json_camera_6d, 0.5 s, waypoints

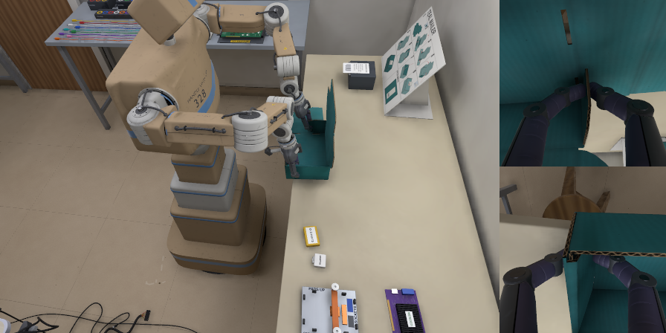R 174 16 1233, 30 63 71, 12 -76 63, 20, tips 0 -18 144, 0 18 145. L 250 -163 1372, 46 59 66, 14 -79 60, 0, tips 0 11 145, 0 -2 142. Base. Camera 1822, -9 -62 -78
{"right": {"position": [0.174, 0.016, 1.233], "rotation": [-0.945, 0.110, 0.307, 0.116, -0.765, 0.634], "gripper": 0.020, "thumb": [0.000, -0.018, 0.144], "index": [0.000, 0.018, 0.145]}, "left": {"position": [0.250, -0.163, 1.372], "rotation": [-0.877, 0.180, 0.445, 0.144, -0.786, 0.602], "gripper": 0.000, "thumb": [0.000, 0.011, 0.145], "index": [0.000, -0.002, 0.142]}, "base": [0.000, 0.000, 0.000]}

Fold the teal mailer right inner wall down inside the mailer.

{"right": {"position": [0.174, 0.017, 1.229], "rotation": [-0.944, 0.104, 0.314, 0.101, -0.814, 0.572], "gripper": 0.003, "thumb": [0.000, -0.004, 0.139], "index": [0.000, -0.004, 0.136]}, "left": {"position": [0.250, -0.161, 1.374], "rotation": [-0.881, 0.177, 0.439, 0.143, -0.784, 0.604], "gripper": 0.000, "thumb": [0.000, -0.007, 0.135], "index": [0.000, 0.017, 0.132]}, "base": [0.000, 0.000, 0.000]}
